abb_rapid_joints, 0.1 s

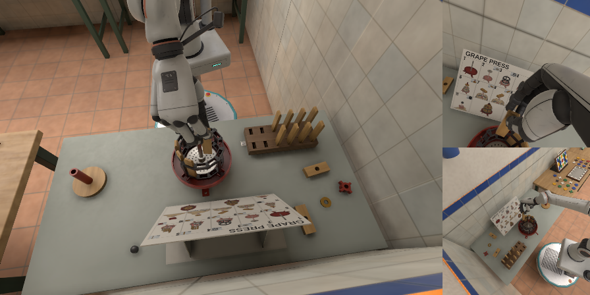R joints 18 3 107 4 37 -5, 650 -117 349, 10 24 -97, 90 -43 -1, 5, tips 21 51 176, 34 78 178, 9 79 177, -14 60 80, -31 59 72. Torso joints 501. Base. Camera 945 -193 806, -44 19 -88, 39 92 0
MoveAbsJ [17.7,3.1,107.3,3.6,37.3,-5.4], vmax, fine, tool0;
g_MoveTo 5.5;
Set_thumb [21.0,51.5,175.8];
Set_index [34.0,78.0,177.8];
Set_middle [8.5,78.6,177.3];
Set_ring [-14.2,60.1,79.6];
Set_little [-31.0,59.2,72.4];
Set_torso [501.3];
Set_base [0.0,0.0,0.0];

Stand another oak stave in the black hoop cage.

MoveAbsJ [22.3,6.9,102.2,13.3,42.3,-24.5], vmax, fine, tool0;
g_MoveTo 0.0;
Set_thumb [23.3,76.5,166.8];
Set_index [31.5,65.8,173.2];
Set_middle [7.9,66.8,171.9];
Set_ring [-14.4,60.4,79.3];
Set_little [-30.4,59.1,72.4];
Set_base [0.0,-0.1,0.0];
